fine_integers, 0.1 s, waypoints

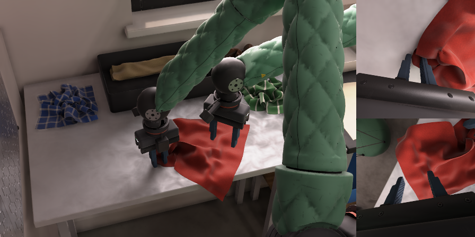R 514 318 98, 0 0 -100, 55 84 0, 50. L 529 494 13, 1 -3 -100, 35 -94 3, 20. Camera -356 519 943, 75 -7 -66, -9 -100 0
51444,31750,9810,-8939,-30068,3,5025,52887,49356,1315,30571,5566,42,2021

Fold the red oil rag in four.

51519,31788,9754,-9116,-30090,-58,5025,53039,48740,1050,30656,5593,185,797
